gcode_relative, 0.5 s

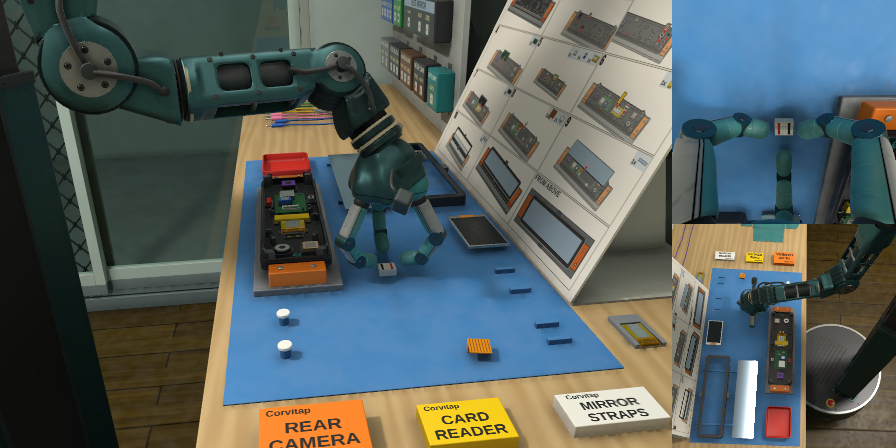R 378 213 13, 0 0 -100, -100 1 0, 35, tips 0 -26 136, 22 13 136, -22 13 136. Base. Camera 594 -423 370, -37 83 -41, 92 40 -2

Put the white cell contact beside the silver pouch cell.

G91 G1 X-0.2 Y-0.2 Z-8.6 A0.0 B0.0 C0.0 S33.2
M100 (thumb) 0.0 2.5 0.0
M100 (index) -2.0 -1.1 0.0
M100 (middle) 2.0 -1.6 0.0
